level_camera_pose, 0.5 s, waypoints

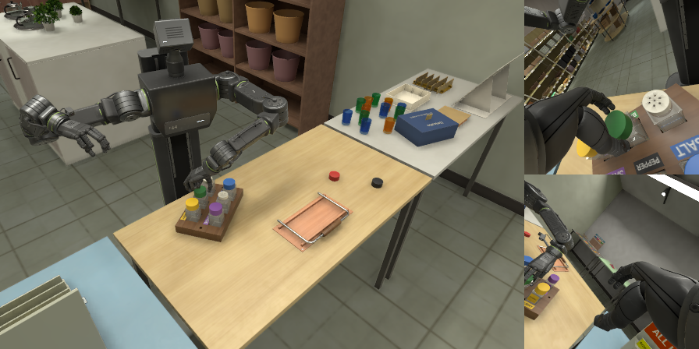R -470 617 894, 47 87 -18, 81 -50 -31, 55, tips 12 6 104, 20 73 105, 5 73 105, -8 34 55, -18 33 50. L -208 862 1014, 0 100 0, 99 0 -12, 55, tips 13 -5 104, 20 -73 105, 5 -73 105, -8 -33 53, -19 -34 48. Base. Camera 970, 1 61 79, 100 -2 0
R382654473547587482581450469055t500500500i500500500m500500500r500500500l500500500 L448716503500600500599500488055t500500500i500500500m500500500r500500500l500500500 B500500500

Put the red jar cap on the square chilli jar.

R382654473547587482581450469054m500501500r500500499 L451707505500600500600500493059t499502500i500498500m500497500r500499502l501500502
